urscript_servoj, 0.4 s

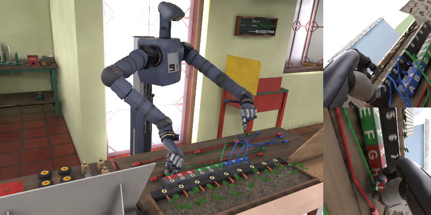R joints 56 79 -98 102 1 -56 70, 466 -561 21, 3 -62 -79, 99 -9 11, 1, tips 12 35 124, 16 58 126, 7 44 64, -9 41 57, -21 41 52. L joints 60 3 -69 57 114 -24 -69, 643 -189 155, 30 -57 -77, -18 76 -63, 15, tips 15 -26 124, 15 -68 125, 7 -44 74, -10 -40 66, -22 -39 60. Torso joints 718. Base. Camera 919 -1348 611, -51 80 -32, 83 55 4
servoj([0.9766, 1.3770, -1.7091, 1.7806, 0.0193, -0.9819, 1.2137]) # right
rq_move(253) # right
set_thumb([0.012, 0.035, 0.124]) # right
set_index([0.016, 0.058, 0.126]) # right
set_middle([0.007, 0.044, 0.064]) # right
set_ring([-0.009, 0.041, 0.057]) # right
set_little([-0.021, 0.041, 0.052]) # right
servoj([1.0537, 0.0602, -1.2004, 0.9941, 1.9916, -0.4104, -1.2091]) # left
rq_move(215) # left
set_thumb([0.015, -0.026, 0.124]) # left
set_index([0.015, -0.068, 0.125]) # left
set_middle([0.007, -0.044, 0.074]) # left
set_ring([-0.010, -0.040, 0.066]) # left
set_little([-0.022, -0.039, 0.060]) # left
set_torso([0.718])
set_base([0.000, 0.000, 0.0000])

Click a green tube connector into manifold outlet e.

servoj([1.0307, 1.4916, -1.6258, 1.8807, 0.2300, -0.8612, 1.2657]) # right
rq_move(255) # right
set_thumb([0.014, 0.043, 0.122]) # right
set_index([0.017, 0.049, 0.124]) # right
set_middle([0.007, 0.045, 0.064]) # right
set_ring([-0.010, 0.042, 0.057]) # right
set_little([-0.022, 0.041, 0.052]) # right
rq_move(214) # left
set_middle([0.006, -0.044, 0.074]) # left
set_ring([-0.010, -0.039, 0.066]) # left
set_little([-0.021, -0.039, 0.060]) # left
set_base([0.000, 0.000, -0.0001])
